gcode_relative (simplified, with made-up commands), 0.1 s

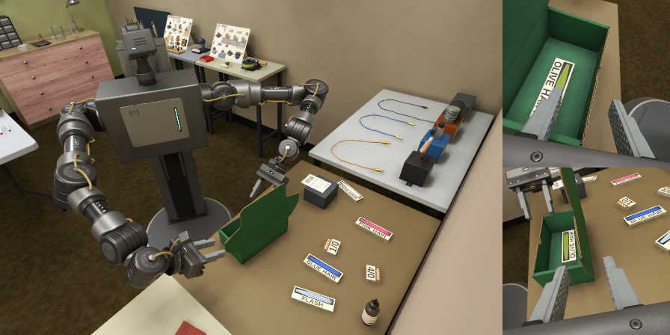R 619 114 175, -37 80 -47, 91 42 0, 40. L 403 305 107, 37 -67 -64, -87 -49 1, 53. Base. Camera 1147 113 867, -76 17 -62, 26 96 -5

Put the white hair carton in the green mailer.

T2 G91 G1 X-11.5 Y19.8 Z1.6 A-1.0 B-1.0 C2.4 S53.4
